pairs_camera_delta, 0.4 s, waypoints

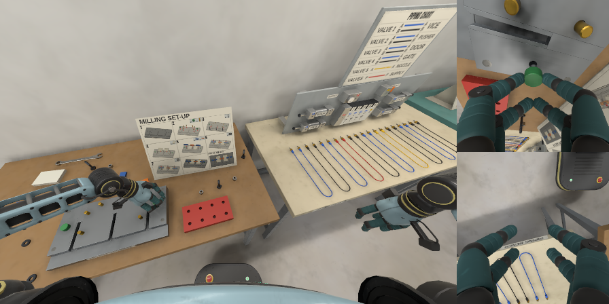R 450 220 478, 0 64 76, -100 0 0, 40, tips 19 -28 131, 19 28 131, -19 28 131, -19 -28 131. L -280 189 614, 29 47 83, -51 -66 55, 20, tips 19 18 131, 19 -17 131, -19 -6 127, -19 8 127. Base. Head 0 50. Camera 668, 0 -65 -76

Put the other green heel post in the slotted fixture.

R: position x=+0 y=+0 z=+0 grip=+1 thumb thumb_x=+0 thumb_y=+0 thumb_z=+0 index index_x=+0 index_y=+0 index_z=+0 middle middle_x=+0 middle_y=+0 middle_z=+0 ring ring_x=+0 ring_y=+0 ring_z=+0 | L: position x=+0 y=+4 z=+2 rotation rx=-0.1 ry=-0.1 rz=+0.1 grip=-15 thumb thumb_x=+0 thumb_y=-7 thumb_z=-3 index index_x=+0 index_y=+13 index_z=-5 middle middle_x=+0 middle_y=+1 middle_z=+0 ring ring_x=+0 ring_y=-2 ring_z=-1
